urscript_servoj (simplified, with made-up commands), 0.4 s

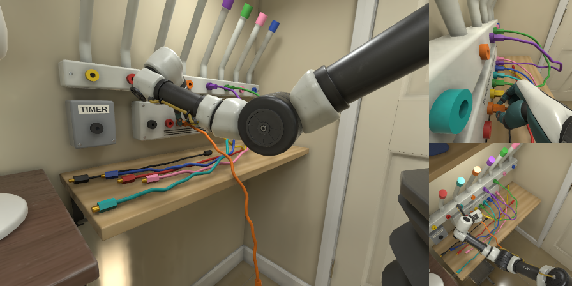R joints 55 11 59 -41 -94 123, 634 -474 907, 51 -33 -79, -58 -82 -3, 1, tips 9 38 123, 15 63 126, 7 45 62, -10 43 55, -22 42 50. Torso joints 255. Base. Camera 258 112 979, 39 -90 -20, -91 -41 3
servoj([0.9601, 0.1840, 1.0372, -0.7194, -1.6408, 2.1492])
rq_move(252)
set_thumb([0.009, 0.038, 0.123])
set_index([0.015, 0.063, 0.126])
set_middle([0.007, 0.045, 0.062])
set_ring([-0.010, 0.043, 0.055])
set_little([-0.022, 0.042, 0.050])
set_torso([0.255])
set_base([0.000, 0.000, 0.0000])

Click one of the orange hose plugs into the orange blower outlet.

servoj([0.7697, 0.1980, 1.4964, -0.6248, -1.7110, 1.8634])
rq_move(253)
set_thumb([0.015, 0.030, 0.124])
set_index([0.015, 0.063, 0.125])
set_middle([0.007, 0.044, 0.075])
set_ring([-0.010, 0.040, 0.066])
set_little([-0.021, 0.039, 0.060])
set_base([-0.001, 0.000, -0.0016])
